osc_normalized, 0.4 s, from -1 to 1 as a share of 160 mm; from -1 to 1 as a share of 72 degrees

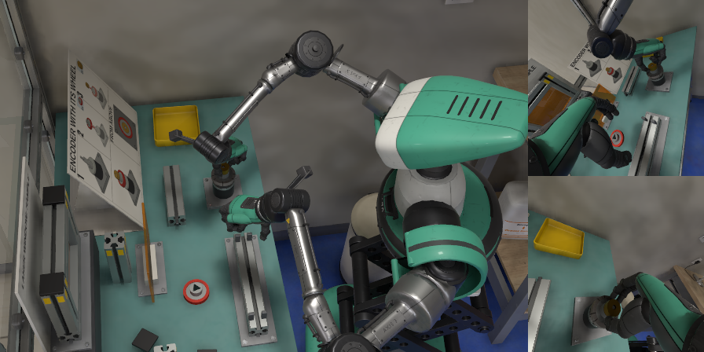R 508 -182 113, 0 0 -100, -37 -93 0, 31, tips 15 23 124, 24 70 126, 6 69 126, -10 41 66, -21 39 60. L 440 65 204, 0 0 -100, -87 50 0, 68, tips 15 -5 124, 24 -88 126, 6 -89 126, -10 -40 66, -22 -39 60. Base. Camera 437 942 1502, -2 -62 -78, -100 -2 4

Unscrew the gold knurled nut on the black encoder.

[0.001, 0.001, -0.016, 0.000, -0.001, 0.007, 0.81, 0.017, 0.180, -0.072, -0.010, -0.089, -0.034, -0.006, -0.082, -0.042, 0.000, -0.002, -0.019, 0.000, 0.000, -0.013, 0.000, 0.000, 0.000, 0.000, 0.000, 0.000, -0.43, 0.000, 0.000, 0.000, 0.000, 0.000, 0.000, 0.000, 0.000, 0.000, 0.000, 0.000, 0.000, 0.000, 0.000, 0.000, 0.000, 0.000, 0.000]
